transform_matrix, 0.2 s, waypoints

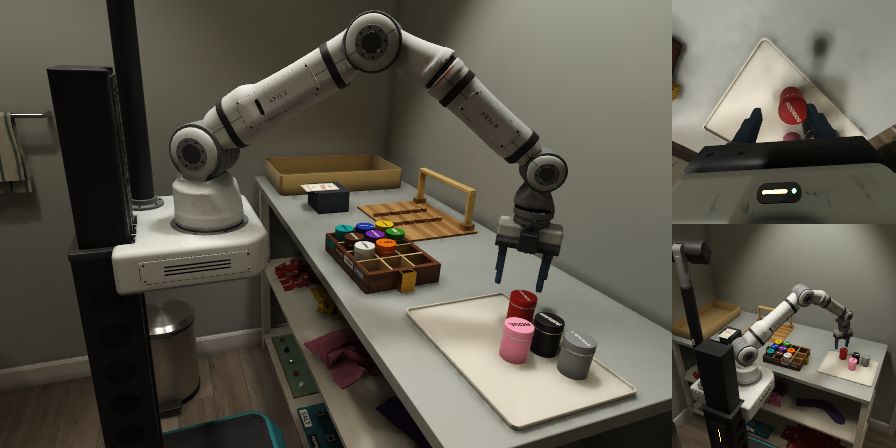R 604 -363 95, 0 0 -100, 72 -70 0, 64. Base. Camera -27 -955 497, 35 87 -36, 93 -36 4
matrix: 0.697 0.717 -0.002 0.604 0.717 -0.697 -0.001 -0.363 -0.002 -0.001 -1.000 0.095; gripper: 0.064
base: 0.000 0.000 0.000

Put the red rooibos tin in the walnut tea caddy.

matrix: 0.698 0.716 -0.003 0.606 0.716 -0.698 0.000 -0.376 -0.002 -0.002 -1.000 0.098
